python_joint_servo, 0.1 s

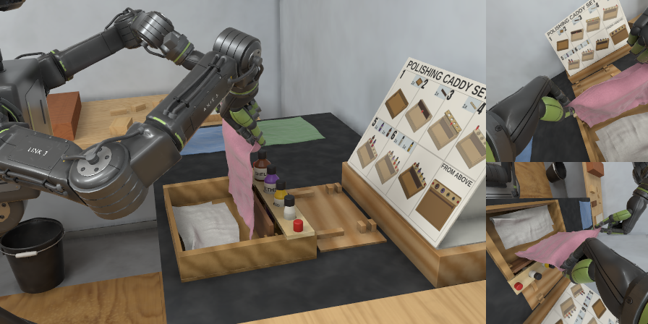R joints 85 47 -57 86 104 -88 -82, 537 -215 244, 50 2 -87, -36 92 -18, 0, tips 10 41 124, 20 46 124, 6 45 63, -10 43 56, -22 42 51. L joints 109 21 -87 104 -115 85 -91, 506 -12 265, 14 -13 -98, -99 -3 -14, 0, tips 15 -37 126, 16 -52 126, 6 -45 63, -10 -43 56, -22 -42 51. Torso joints 371. Base. Camera 332 -1124 591, 18 91 -39, 98 -21 -5
right.servo_j([1.483, 0.828, -0.988, 1.500, 1.822, -1.542, -1.431])
right.gripper.move(0.000)
right.move_thumb(0.010, 0.041, 0.124)
right.move_index(0.020, 0.046, 0.124)
right.move_middle(0.006, 0.045, 0.063)
right.move_ring(-0.010, 0.043, 0.056)
right.move_little(-0.022, 0.042, 0.051)
left.servo_j([1.906, 0.367, -1.519, 1.822, -2.003, 1.480, -1.594])
left.gripper.move(0.000)
left.move_thumb(0.015, -0.037, 0.126)
left.move_index(0.016, -0.052, 0.126)
left.move_middle(0.006, -0.045, 0.063)
left.move_ring(-0.010, -0.043, 0.056)
left.move_little(-0.022, -0.042, 0.051)
torso.move(0.371)
base.move(0.000, 0.000, 0.000)

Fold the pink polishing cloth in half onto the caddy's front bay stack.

right.gripper.move(0.001)
right.move_thumb(0.017, 0.053, 0.120)
right.move_index(0.020, 0.037, 0.120)
right.move_ring(-0.010, 0.044, 0.055)
left.servo_j([1.906, 0.368, -1.518, 1.825, -2.002, 1.482, -1.592])
left.move_thumb(0.016, -0.054, 0.120)
left.move_index(0.018, -0.039, 0.121)
left.move_middle(0.006, -0.044, 0.063)
left.move_ring(-0.010, -0.044, 0.055)
